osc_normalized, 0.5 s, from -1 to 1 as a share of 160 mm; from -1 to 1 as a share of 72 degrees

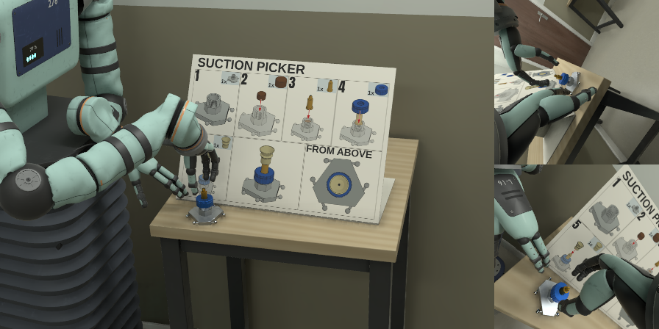R 414 -4 78, 0 0 -100, 7 100 0, 46, tips 13 10 105, 20 69 106, 5 68 105. L 285 19 25, 0 26 -97, -100 -1 0, 47, tips 65 -54 84, 22 -113 89, 4 -114 99. Base. Camera 1040 -1273 827, -34 82 -45, 93 36 -5

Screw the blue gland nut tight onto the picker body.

[0.002, 0.004, -0.031, 0.000, 0.000, 0.000, -0.10, -0.001, 0.008, 0.000, 0.000, 0.000, 0.000, 0.000, 0.000, 0.000, 0.019, -0.010, -0.023, 0.000, 0.000, 0.000, 0.36, -0.053, -0.047, -0.028, 0.000, -0.014, -0.020, 0.003, -0.029, -0.029, 0.000, 0.000, 0.000]
